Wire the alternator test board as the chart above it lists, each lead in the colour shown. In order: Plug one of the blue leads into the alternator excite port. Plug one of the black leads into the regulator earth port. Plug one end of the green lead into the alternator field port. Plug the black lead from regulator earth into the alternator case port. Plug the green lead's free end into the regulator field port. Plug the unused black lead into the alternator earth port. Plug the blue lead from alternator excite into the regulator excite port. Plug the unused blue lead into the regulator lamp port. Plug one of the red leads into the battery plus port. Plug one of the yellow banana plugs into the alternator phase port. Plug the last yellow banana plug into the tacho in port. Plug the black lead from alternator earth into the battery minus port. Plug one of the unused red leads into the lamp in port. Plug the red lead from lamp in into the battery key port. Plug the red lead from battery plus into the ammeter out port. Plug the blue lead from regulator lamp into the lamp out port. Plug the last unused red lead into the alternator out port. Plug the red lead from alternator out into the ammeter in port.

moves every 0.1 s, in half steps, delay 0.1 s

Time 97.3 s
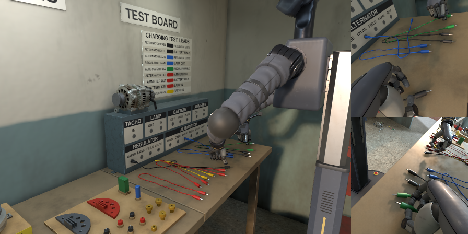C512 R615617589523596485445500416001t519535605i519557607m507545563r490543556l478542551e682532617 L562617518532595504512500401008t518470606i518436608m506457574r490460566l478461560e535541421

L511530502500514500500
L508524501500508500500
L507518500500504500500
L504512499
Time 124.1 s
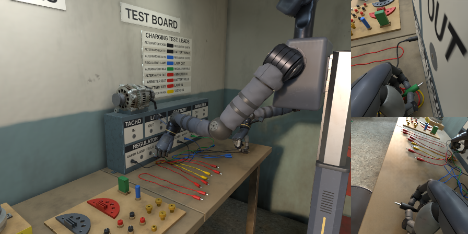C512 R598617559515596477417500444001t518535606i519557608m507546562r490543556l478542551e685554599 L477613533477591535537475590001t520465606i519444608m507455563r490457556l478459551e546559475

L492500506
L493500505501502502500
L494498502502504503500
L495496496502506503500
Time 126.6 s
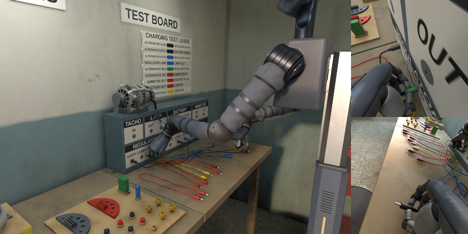C512 R598616559515596477416500446001t518535606i519557608m507546562r490543556l478542551e686554599 L471611534478585548561474575000t516464606i518443609m507455563r490457556l478459551e544560465

R491482516500530497500 L504496499t500503500i500497499
R487476524500544497500 L507496495t500504501i500497499
R482472530499554496500 L508492494t500504500i499495499m500501504r500501502l500501501
R476470539498560494500 L509484489498502501500t501502500i499497499m500501506r500502506l501502505
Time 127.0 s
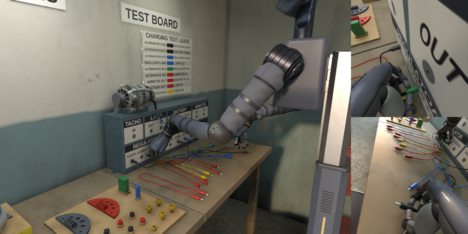C512 R595612563511596474405502469001t518535606i519557608m507546562r490543556l478542551e690553598 L472610534478585548561474574006t516468606i518439608m507455563r490457556l478459551e545561463

R470472548498562494500 L512478482497504500500m500500506r500501504l500501504
R465476551497564495500t501512493i502488493 L516470474497512500500m499500506r500503504l501501503
R466480553495566493500 L523462467494520499500t501500500m499501505r500502504l501500502e494496439
R466484553495566493500t502515491i501486491 L529456461493530500500m500500502r500501504
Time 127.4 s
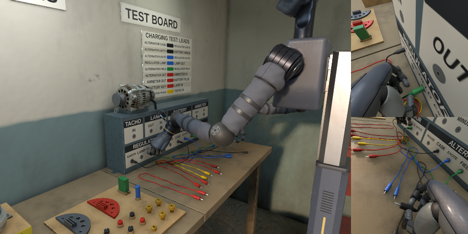C512 R588607573502595468401506514001t518535606i523556608m507546562r490543556l478542551e691557593 L475605529481586548566475571008t517469606i518436607m506456571r490460562l478461556e544561455

R464488554495566496500t503517489i497484489 L532454458491540501500m500500502r500499503l500500502
R463492555495566496500t505520487i499482487 L532454456491546501500m500500502
R463496555495564496500t505522485i504479485 L535454456488548501500l500500502
R462498553496564498500t504524483i505477483 L536456458490548502500
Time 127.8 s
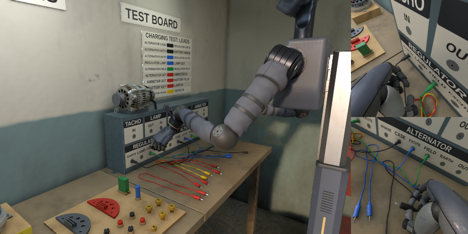C512 R580604585489593466420511559000t518536605i519557607m507546562r490543556l478542551e685565584 L482595520494589545584480550008t517470606i518436607m506457574r490460566l478461558e543557437

R462502553494566499500 L536458458491546504500
R462504553494566499500 L537458455491546504500e491448416
R461506552494564499500i506477482 L537458455491546504500e491438416
R459508550493564500500 L537460455492546506500
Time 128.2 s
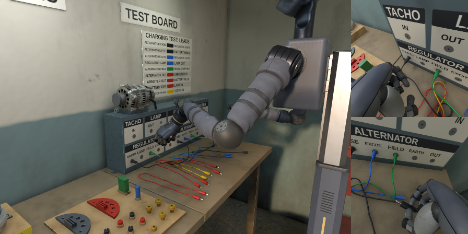C512 R572605597474592471456515589000t519536605i519557607m507546562r490543556l478542551e672572574 L491586510506592538597486520008t517470606i518436607m506457574r490459566l478460559e541546419

R458510551494566502500 L537460455492546506500
R458514549494566502500e421506484 L538460454493546507500
R457514547494564502500e428492519 L540460455493544507500
R454516546495564503500e430482536 L541460457494544509500
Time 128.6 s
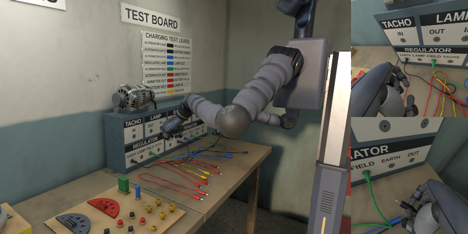C512 R562607608461590482502521598000t519536605i519557607m507546562r490543556l478542551e655574571 L499577500512595529599492487008t517470606i518436607m506457574r490459566l478460559e541529403

R454518546496566505500e427476539 L538458456494546509500
R458520541498560504500e429472535 L535460459494544509500
R462518534498554504500e432470528 L533462463497542509500
R468516527498542504500e443472523 L530468469499536508500
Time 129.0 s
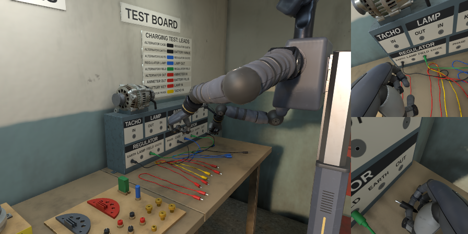C512 R553611618454589499544524587000t519536605i519557607m507546562r490543556l478542551e640568578 L507569491513597521590498456008t517470606i518436607m506457574r490459566l478460559e540494394

R474514523498530504500e455478512 L526474474499528506500
R484512516498518501500t503521486i505478484 L518480480500518503500
R490506507500508500500t502517489i504482487m500500499r500501499l500500499 L511486485498508501500
R495502503t501513492i503485490m500500498r500501498l500501499 L505494489
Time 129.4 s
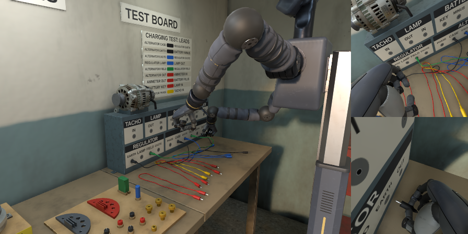C512 R548614622453588507560526576000t519536605i519557607m507546562r490543556l478542551e633564579 L512564486512598517580500440008t517470606i518436607m506457574r490459566l478460559e542473396

Rt500510495i502489494m500500499
Ri502489493r499500500
R500500500m500500501l500499501
hold
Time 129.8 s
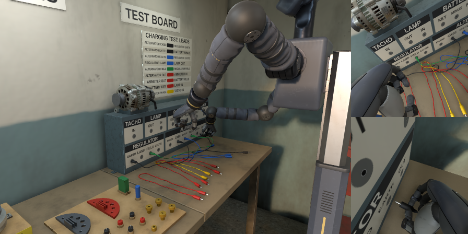C512 R547614623453588508560525576001t519535606i519557608m507546561r490543555l478543550e632564579 L513564485512598517580500440008t517470606i518436607m506457574r490459566l478460559e542472396

hold
R497500500
R494500502497500500500
R491498504
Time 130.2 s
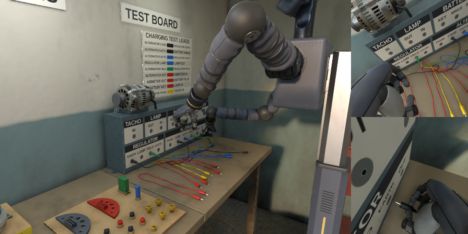C512 R547614623453588507560525576001t519535605i519556607m507546562r489543555l477542550e631564579 L513564485512598517580500440008t517470606i518436607m506457574r490459566l478460559e542472396

R491498504499498498500
R492498506
R493500505
R495498503501500502500
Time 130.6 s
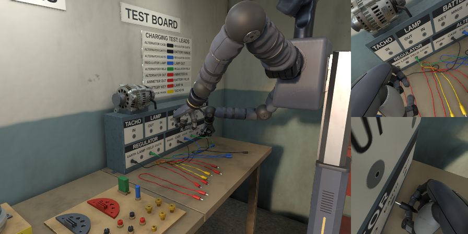C512 R545614624454589506560526576001t519535605i519556607m507546562r489543555l477542550e629563580 L513564485512598517580500440008t517470606i518436607m506457574r490459566l478460559e542472396

R496496505
R497494507502502503500
R496490505502502503500
R496488505502502503500t502512493i503488492m500500501
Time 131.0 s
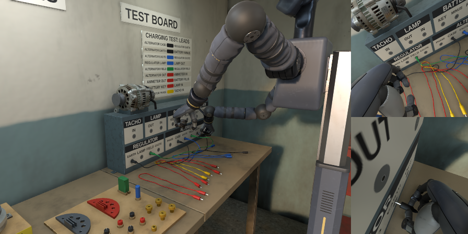C512 R544613624453588507560526576001t518535605i519557607m507546562r489543555l477542551e629563580 L513564485512598517580500440008t517470606i518436607m506457574r490459566l478460559e542472396

R492486506503502505500t502515491i503485490r500500501
R487488509505502507500t503518489i504483488
R482490510505502507500t503520487i505481486
R482492510503500505500t503523485i505479484l501500500
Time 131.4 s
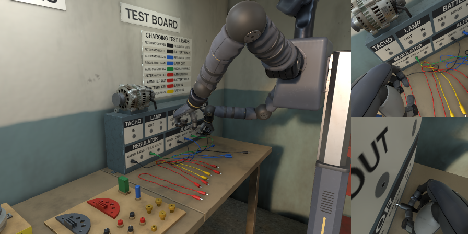C512 R543611626450586510560526575001t519535605i519557607m507546562r489543556l477542551e629563580 L513564485512598517580500440008t517470606i518436607m506457574r490459566l478460559e542472396

R481490511t503525483i506477481
R481490511
R481492511 L498500501
Ri506476480
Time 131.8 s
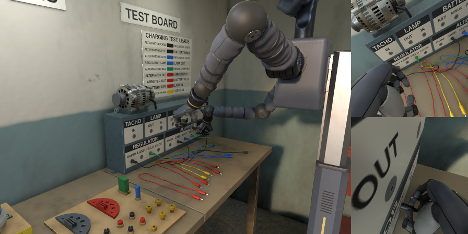C512 R541611627450586511560526575000t517536606i518557608m507546563r489543556l478542551e627562580 L513563485512598517580500440008t517470606i518436607m506457574r490459566l478460559e542472396

hold
hold
R492492503t503519487i504481486 L499504508500502500500
R499492498t501507496i501492496 L501508516
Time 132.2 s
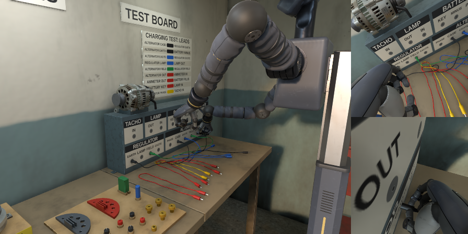C512 R541611627449586511560526575000t517536606i518557608m507546563r489543556l478542551e627562580 L513563485512598517580500440008t517470606i518436607m506457574r490459566l478460559e542473396

R500492497t500499500i500501500 L507512527
R501492494t500498500i500502500 L515516536502502499500
R504492495t500496501i500502499 L519516541
R507494495t500495500i500503499 L518518543502500499500e513674484
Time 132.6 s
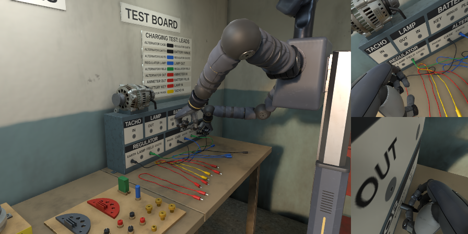C512 R542610626449585511560526576004t517534606i518561609m507546563r489543556l478542551e629563580 L516566492513598517579500439008t517470606i518436607m506457574r490459566l478460559e540490394

R509490496i499504499m500499505r500498503l500498504 L521520551503500498500e521692502
R518482495502498499500t500498500m500499506r500499503l500499503 L529524573e513690542
R528472495502492499500i500501500m499500506r500498506l501498505 L533530586502504499500e504670573
R541466493499482496500t501500501m499500506r500499504l501500503e554510521 L537530599502504499500e500644590
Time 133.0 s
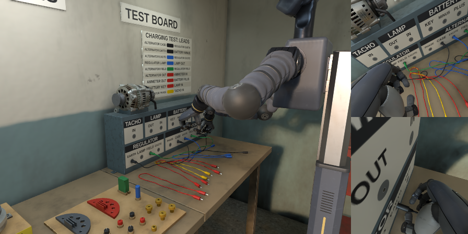C512 R545606625449585510558525578009t517530606i518564608m507545568r490541560l478540554e633564580 L521572506515597519578500438008t517470606i518436607m506457574r490459566l478460559e542529401

R551458493500474493500m500499505r500500504l500500503e565508530 L539530597502502499500
R558454492501464492500m500500502r500500502l500500502e576504535 L538530593502502499500
R561454489503454491500m500500502r500500502 L538532590503502498500
R562454491503452491500r500500502l501500501 L537532591503502498500
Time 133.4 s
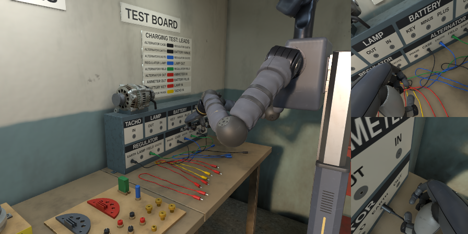C512 R557597623453588499537521590009t518530607i518564608m506544573r490541564l478540558e649565588 L529578527516597520577500436008t517470606i518436607m506457574r490459566l478460559e543550422

R564456494505452489500r500500502l501500501 L537534591502502499500
R565458496506452491500r500499501 L536534590502502499500
R567460495506452491500l500499501 L536534590503502498500
R566460493506452491500e590456545 L536534590504504499500
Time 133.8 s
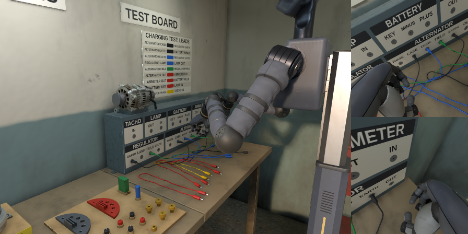C512 R572588621462592487505515599009t518530607i518564608m506544574r490540566l479539559e667561596 L537586547518596521576500435008t517470606i518436607m506457574r490459566l478460559e547561442

R566458493507452493500 L536536590
R567460495508452494500 L536536590502502499500
R567462495508454494500 L536538590503502498500
R567462495508454494500 L535540588503502498500e524510573
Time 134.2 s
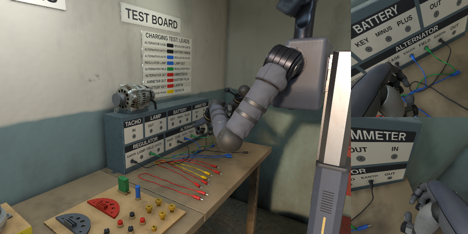C512 R587579619472594482471510595009t518530607i518564608m506544574r490540566l478539559e687548604 L545594566520596522574500433008t517470606i518436607m506457574r490459566l478460559e552566460

R567460495509452496500 L535542585503502498500e524506573
R567460495510452498500 L534544584e529504573
R563464495510458498500 L531544573502502499500
R545472495508468497500 L522532553502502499500
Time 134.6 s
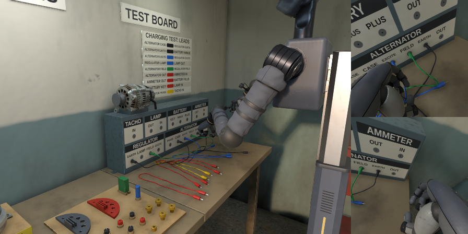C512 R601571618481597482441504580009t518530607i518564608m506544574r490540566l478539559e706524609 L552603584521595523573500432008t517470606i518436607m506457574r490459566l478460559e558567475

R529480497504478499500 L513524532
R522484497503482500500e525422504 L509520523503500500500
R521484495503482500500e523458491 L508520521
R525484494504480499500e531504474 L512522524502500499500
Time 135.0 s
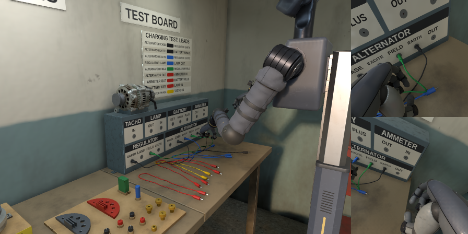C512 R607567617484597482429502570009t518530607i518564608m506544574r490540566l478539559e712508610 L555608590522595523573500431008t517470606i518436607m506457574r490459566l478460559e561567481

R532482497504478499500e537534459 L514526527
R532482500504484499500 L512528524
R522486500503490500500 L506520515
R510492498 L503512508
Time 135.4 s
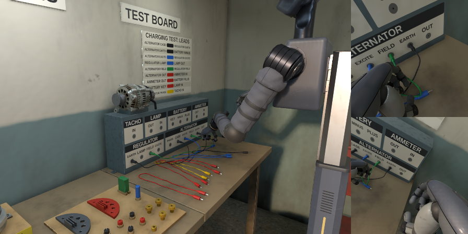C512 R613564617487598483421500561009t518530607i518564608m506544574r490540566l478539559e719515602 L557613595522595524573500431008t517470606i518436607m506457574r490459566l478460559e564566486

hold
R500500500
L499500498500502500500
hold
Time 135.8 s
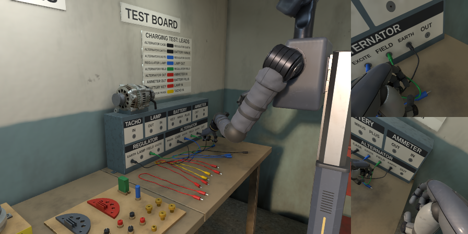C512 R613564617487598483420500561009t518530607i518564608m506544574r490540566l478539559e720516602 L557614596522595524572500431008t517470606i518436607m506457574r490459566l478460559e564566486

hold
L505502504
L510506508
L515510511e504496512
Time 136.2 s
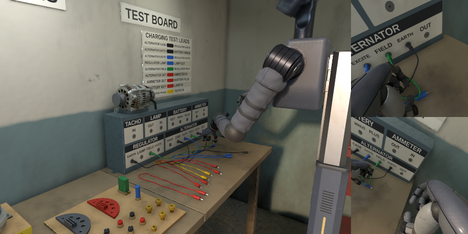C512 R613564617487598483421500561009t518530607i518564608m506544574r490540566l478539559e720516602 L558614596522595524572500431008t517470606i518436607m506457574r490459566l478460559e565566487

L517516515e500492514
L520522518e500488522
L524530520e499488527
L518528519e496486525
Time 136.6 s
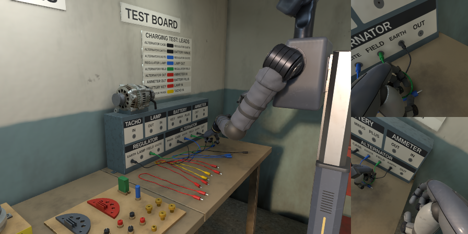C512 R613564617487598483421500561009t518530607i518564608m506544574r490540566l478539559e720516602 L562619600522595524572500431008t517470606i518436607m506457574r490459566l478460559e565564491

L515524514i500501500e493486522
L510520508e493488515
L508516501e494492509
L505508497i500504500e490496500
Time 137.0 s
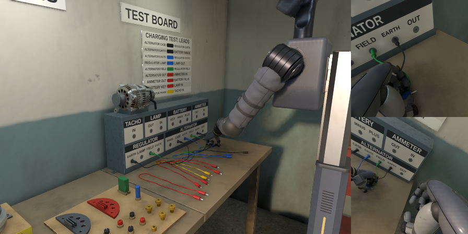C512 R613564617487598483420500561009t518530607i518564608m506544574r490540566l478539559e720516602 L563623602522595524572501431009t517470606i517434608m506457574r490459566l478460559e563561494

L498504490i501504500e484498491
L493504483i501505499e478498486
L489502481e477496484
L486502483e481498484
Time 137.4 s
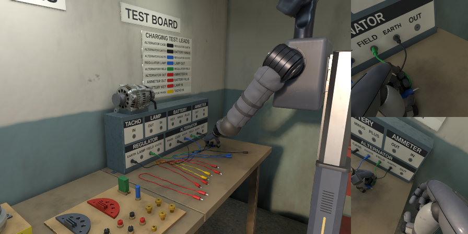C512 R613564617487598483421500561009t518530607i518564608m506544574r490540566l478539559e720516602 L562624599522595524572501431007t517470606i518438608m506457574r490459566l478460559e559561492

L487502485e486500488
L491502491t500500501i500499500
Li500498500
Li499498500
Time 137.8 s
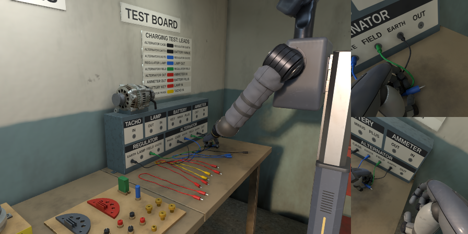C512 R613564617487598483421500561009t518530607i518564608m506544574r490540566l478539559e720516602 L560624597522595524572500431007t518469606i518437608m506457574r490459566l478460559e557561490

Lt499497500i500504500
L499502498t499495500
Li501505500
Lt500501500i501505500
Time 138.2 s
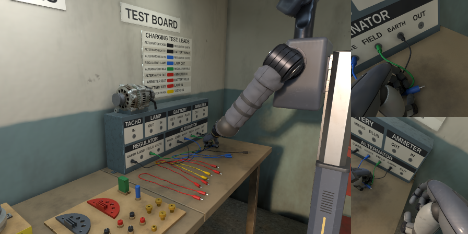C512 R613564617487598483421500561009t518530607i518564608m506544574r490540566l478539559e720516602 L560624597522595524572500431004t518467607i518439608m506457574r490459566l478460559e557561490

Li501506500
Li500506499
Li500506499
Li500502499
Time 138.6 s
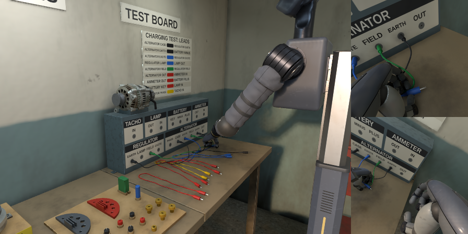C512 R613564617487598483421500561009t518530607i518564608m506544574r490540566l478539559e720516602 L560624597522595524572501431004t518469607i518443609m506457574r490459566l478460559e557561490

Lt501488495i503511493m500500499r500500499l500500499
Lt503478487i505520485m500500497r500500497l500500498
Lt504472481i505525478l501500497
Lt503474484i503523482m500500497r500500497
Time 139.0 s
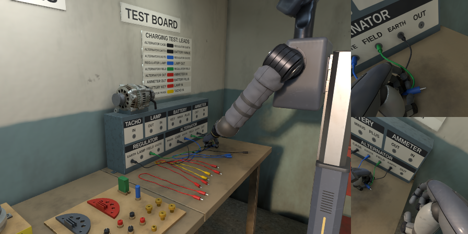C512 R613564617487598483421500561009t518530607i518564608m506544574r490540566l478539559e720516602 L560624597522595524572500431001t518466605i519444607m506457572r490459563l479460557e557561490

Lt503478488i504520486m500500497r500500497l501499498
Lt502483491i504518489m500500497l500499498
Lt502480488i505521485m500500497r500500497l500500498
Lt502477486i506523482m500500497l500500498
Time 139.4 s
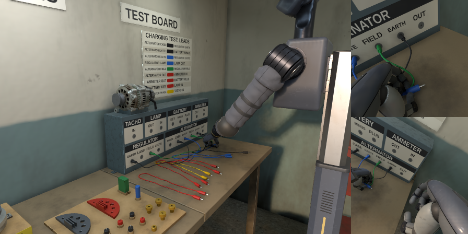C512 R613564617487598483421500561009t518530607i518564608m506544574r490540566l478539559e720516602 L560624597522595524572500431000t519465605i518444608m506456568r491459560l479460554e557561490

Lt502475484i506525480m500500497r499499497l500499498
Lt503474482i507526478m500500497l500499498
L500502500r500499498l500499498
L500496500m500499498r500499498
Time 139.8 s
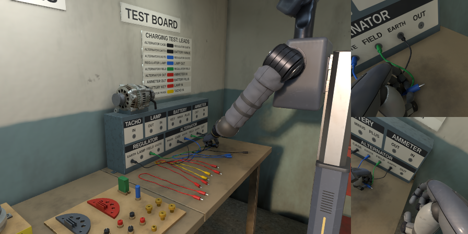C512 R613564617487598483421500561009t518530607i518564608m506544574r490540566l478539559e720516602 L560624597522595524572500431000t520464605i518444608m506456564r490459557l478459552e557561490

L498488501
L498480501t501476485i506526479m500499499r500499499
L500474500t500480489i505523483m500499498r500499499l500499499
L502472499t500484492i505520487r500499498
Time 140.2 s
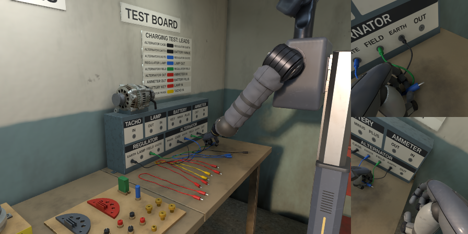C512 R613564617487598483421500561009t518530607i518564608m506544574r490540566l478539559e720516602 L560620597522595524572500431000t520464605i518443609m506455562r490458556l478458551e556561489

L500472500t499488494i503517489m500499498
Li504516489m500499500
L500494500t500487494m500500501r499499500
hold
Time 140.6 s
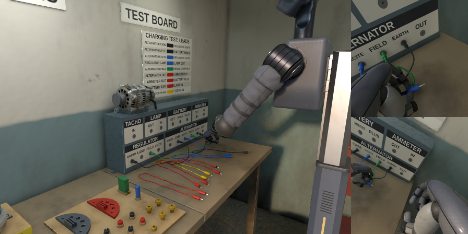C512 R613564617487598483421500561009t518530607i518564608m506544574r490540566l478539559e720516602 L560617597522595524572500431001t519465605i518443610m506454561r490457555l478457550e555560489

hold
hold
L507504500500502500500
L514508500500506500500
L523512501500508500500
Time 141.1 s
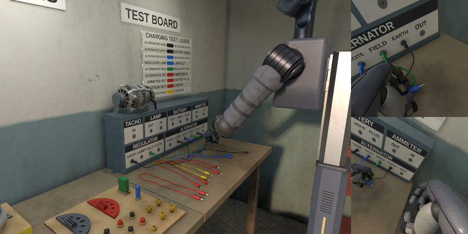C512 R613564617487598483421500561009t518530607i518564608m506544574r490540566l478539559e720516602 L561617597523595523571500430001t519465605i518443610m506454562r489456555l478457550e555560489

L528514502500510500500r500500501l500501501
L530518501500512500500
L527522501500512500500
L522520500500510500500t501484492i505519487
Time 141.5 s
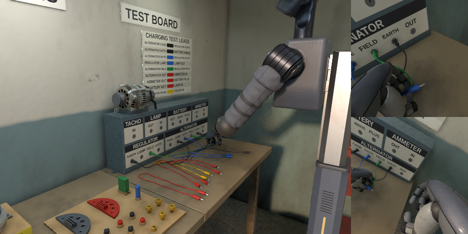C512 R613564617487598483421500561009t518530607i518564608m506544574r490540566l478539559e720516602 L566621597524595521566500425001t519465605i518443610m506454562r490457556l478458551e557561490

L517516500502508499500t501483491i505520486m500501501
L517512500t500491496i503512491m500501503r500501502l501500501
L517506500500506500500t498506501i500496497m500501506r500502506l501501503
Lt497515503i499484498m500501510r500501506l501503506
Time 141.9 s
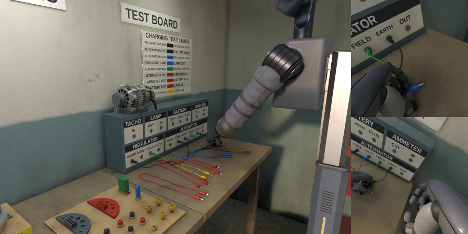C512 R613564617487598483420500561009t518530607i518564608m506544574r490540566l478539559e720516602 L567623597525594521563500423000t519463605i518441609m506455564r490457557l478458552e557561490

Lt497518503i498484499m500501508r500501504l501502506
Lt499513502i499487499m500500505r500500502
Lt499507500i499493499m500500502r500500502
Lt500503499r500500502l500500502
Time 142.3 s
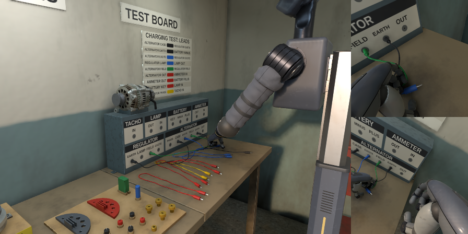C512 R613564617487598483421500561009t518530607i518564608m506544574r490540566l478539559e720516601 L569623597526594521562500421026t516480608i516422607m506456573r490459563l479461558e558561490

Lt500502498i500499500
Li500502500r500501501
Lt500499500r500501501
Li500503500
Li501503501r500500501
